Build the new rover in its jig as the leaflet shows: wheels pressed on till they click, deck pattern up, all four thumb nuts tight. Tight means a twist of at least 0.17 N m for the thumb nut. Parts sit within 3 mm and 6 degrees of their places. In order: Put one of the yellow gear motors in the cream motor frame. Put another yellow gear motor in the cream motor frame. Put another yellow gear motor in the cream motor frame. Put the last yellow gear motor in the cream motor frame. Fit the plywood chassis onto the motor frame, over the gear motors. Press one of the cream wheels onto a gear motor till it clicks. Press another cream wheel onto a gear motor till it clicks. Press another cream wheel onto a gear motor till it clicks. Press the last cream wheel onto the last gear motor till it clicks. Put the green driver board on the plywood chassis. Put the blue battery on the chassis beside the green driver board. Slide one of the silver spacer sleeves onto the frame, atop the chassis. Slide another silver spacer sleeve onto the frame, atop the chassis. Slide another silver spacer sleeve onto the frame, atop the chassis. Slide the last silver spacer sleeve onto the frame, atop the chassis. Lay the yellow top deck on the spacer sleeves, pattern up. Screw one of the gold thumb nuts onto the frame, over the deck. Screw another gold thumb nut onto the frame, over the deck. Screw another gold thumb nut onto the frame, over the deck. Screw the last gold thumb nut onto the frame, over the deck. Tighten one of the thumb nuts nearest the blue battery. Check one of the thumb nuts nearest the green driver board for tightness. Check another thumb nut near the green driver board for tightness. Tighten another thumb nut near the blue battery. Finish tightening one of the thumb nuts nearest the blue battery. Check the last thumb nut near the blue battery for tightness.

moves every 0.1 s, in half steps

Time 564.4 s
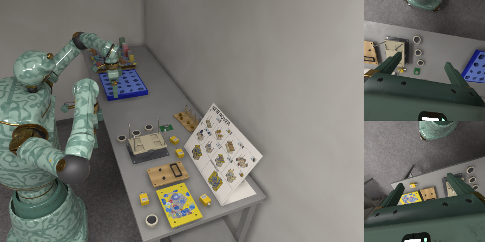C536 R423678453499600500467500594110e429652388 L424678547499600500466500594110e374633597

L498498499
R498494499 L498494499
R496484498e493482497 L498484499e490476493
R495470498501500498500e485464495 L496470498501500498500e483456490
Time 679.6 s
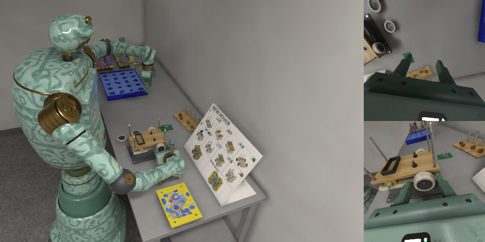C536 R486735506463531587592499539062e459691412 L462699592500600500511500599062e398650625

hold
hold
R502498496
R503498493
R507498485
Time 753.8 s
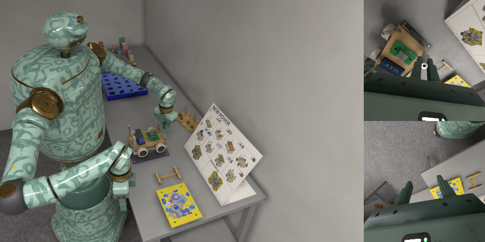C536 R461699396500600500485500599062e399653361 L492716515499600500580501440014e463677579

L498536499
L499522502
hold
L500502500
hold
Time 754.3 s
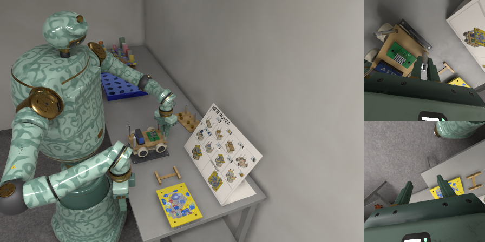C536 R461699396500600500485500599062e399653361 L491720515499600500580501441014e460680578

hold
L500500500
L500500500500500500512
hold
hold
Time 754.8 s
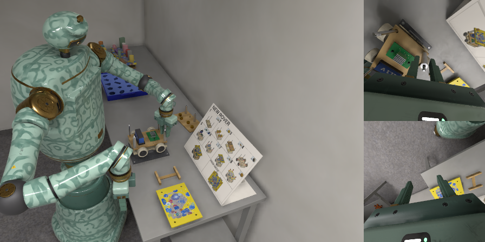C536 R461699396500600500485500599062e399653361 L492720515499600500580501441026e460680578

hold
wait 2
L497486501
L497472501
L501452503
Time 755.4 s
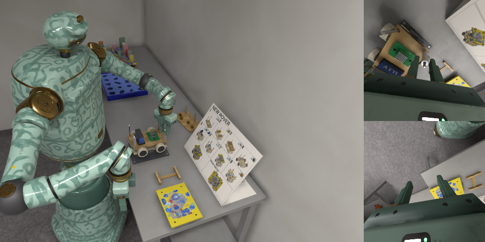C536 R461699396500600500485500599062e399653361 L491716515499600500580501440026e461678579

L505436509498496499500
L513438524498486499500
L525454542496474498500e504470535
L538484566495462498500e483494547
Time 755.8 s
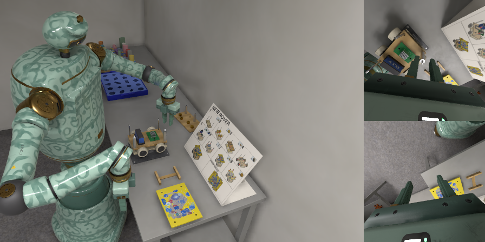C536 R461699396500600500485500599062e399653361 L496705521501600498588498452026e465670584

L548512583493452497508e467512553
L556528594492446494500
L557534596492442494500
L557536596491442496500
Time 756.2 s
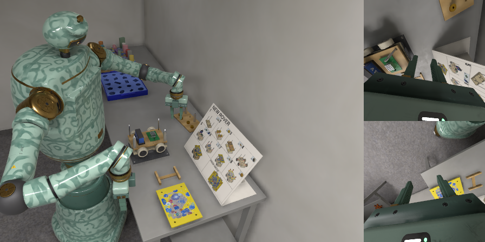C536 R461699396500600500485500599062e399653361 L507711541506600493599494491034e457673595

L559536597489442495500
L560536600489442495500
L560536600488442497500e473512521
L559536597486444496500e482512511
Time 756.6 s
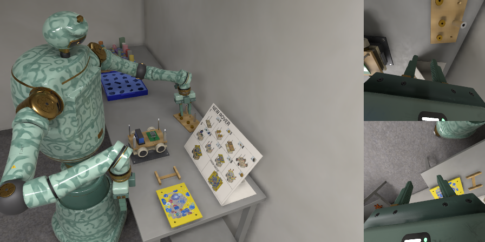C536 R461699396500600500485500599062e399653361 L518718560511599489596493528034e450675601

L557536596486444498500
L555534596486444498500
L552532588487448499500
L544526573489458499500
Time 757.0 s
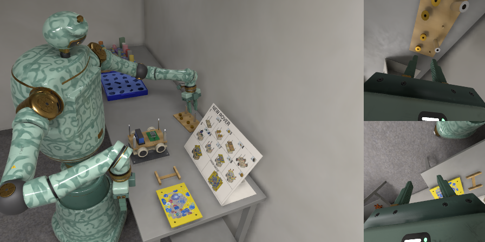C536 R461699396500600500485500599062e399653361 L531726582517597484574498567034e450675602

L533518552492470499500
L521512531496480498500
L510504516499490497500
hold
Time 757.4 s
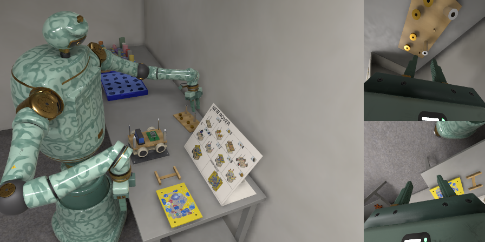C536 R461699396500600500485500599062e399653361 L535728588520597483565500576034e452674600

L500500500
L501500498500500500500
hold
hold
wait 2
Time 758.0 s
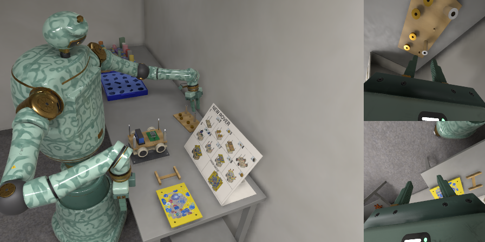C536 R461699396500600500485500599062e399653361 L535728588520597483565500576034e452674600

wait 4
L498506499
L498514499
L497526501
L497534501
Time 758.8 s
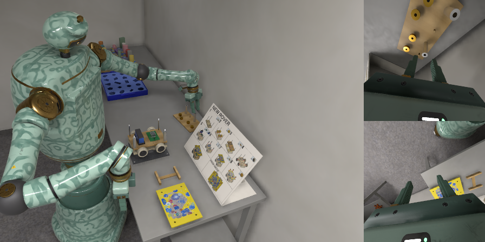C536 R461699396500600500485500599062e399653361 L535731588520597483565500576034e452675600

L498540499
L500536500
L500526500
L500516500
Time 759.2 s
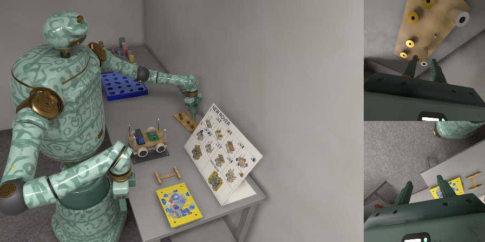C536 R461699396500600500485500599062e399653361 L535739588520597483565500576034e452677597

L499508502
hold
hold
L498498499500500500466
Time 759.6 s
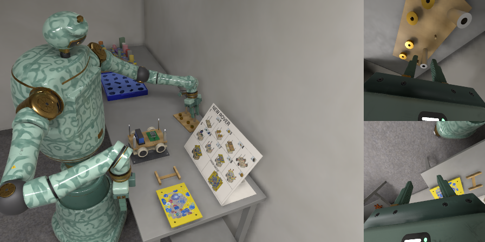C536 R461699396500600500485500599062e399653361 L535740588520597483565500576034e452678597

hold
hold
hold
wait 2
L500486500
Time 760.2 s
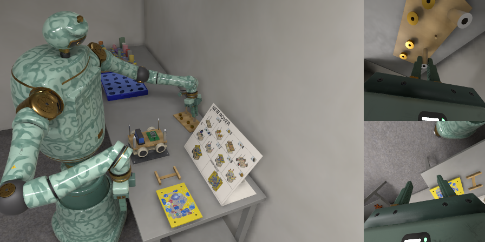C536 R461699396500600500485500599062e399653361 L534740588520597483565500576014e452678597

L500470500
L496444498500502500500
L488426492502508501500
L470418480504520502500
